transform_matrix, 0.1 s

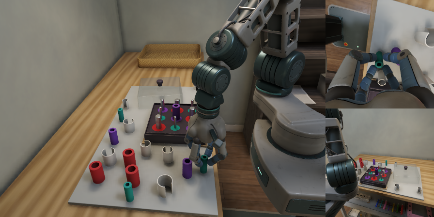R 324 39 72, 1 0 -100, 84 -54 0, 27, tips 0 -23 157, 24 0 158, 0 23 158, -24 0 157. Base. Camera 370 536 552, 12 -84 -52, -99 -12 -4
matrix: 0.542 0.840 0.006 0.324 0.840 -0.542 0.004 0.039 0.007 0.002 -1.000 0.072; gripper: 0.027; thumb: 0.000 -0.023 0.157; index: 0.024 0.000 0.158; middle: 0.000 0.023 0.158; ring: -0.024 0.000 0.157
base: 0.000 0.000 0.000

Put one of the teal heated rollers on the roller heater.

matrix: 0.542 0.841 0.009 0.323 0.841 -0.542 0.005 0.039 0.009 0.005 -1.000 0.069; gripper: 0.017; thumb: 0.000 -0.018 0.157; index: 0.019 0.000 0.158; middle: 0.000 0.017 0.158; ring: -0.019 0.000 0.157
